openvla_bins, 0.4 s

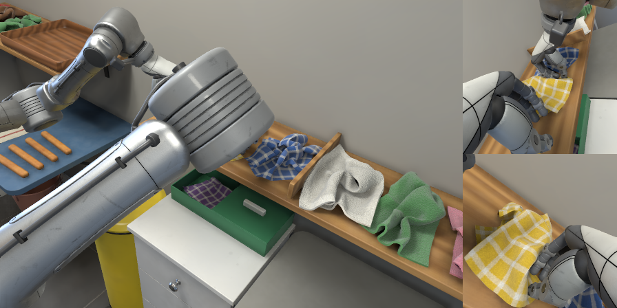R 13 -10 915, -5 78 62, 64 -45 63, 12, tips 16 35 135, 26 64 136, 7 64 136, -11 43 71. L -142 -107 909, 0 80 60, -100 5 -7, 28, tips 15 -29 134, 25 -73 136, 7 -72 135, -11 -43 71. Base. Camera 1637, 7 -80 -60

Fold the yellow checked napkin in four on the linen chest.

127 130 127 138 133 122 34 128 130 127 128 128 128 128 128 128 128 128 128 138 129 133 123 153 124 69 128 128 128 128 128 128 128 128 128 128 128 128 128 128 128
